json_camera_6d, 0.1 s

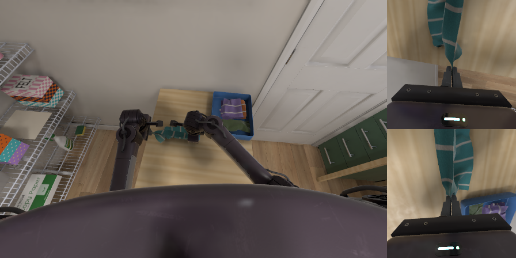R 5 32 773, 2 28 96, 9 -96 27, 2. L -220 18 773, 3 27 96, -9 96 -27, 2. Base. Camera 1589, 0 -49 -87
{"right": {"position": [0.005, 0.032, 0.773], "rotation": [-0.995, -0.084, 0.050, 0.094, -0.958, 0.272], "gripper": 0.002}, "left": {"position": [-0.220, 0.018, 0.773], "rotation": [0.995, 0.083, -0.055, -0.095, 0.958, -0.270], "gripper": 0.002}, "base": [0.000, 0.000, 0.000]}

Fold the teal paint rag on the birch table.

{"right": {"position": [0.004, 0.058, 0.780], "rotation": [-0.995, -0.086, 0.045, 0.096, -0.947, 0.306], "gripper": 0.000}, "left": {"position": [-0.222, 0.046, 0.780], "rotation": [0.995, 0.086, -0.049, -0.097, 0.947, -0.305], "gripper": 0.000}, "base": [0.000, 0.000, 0.000]}
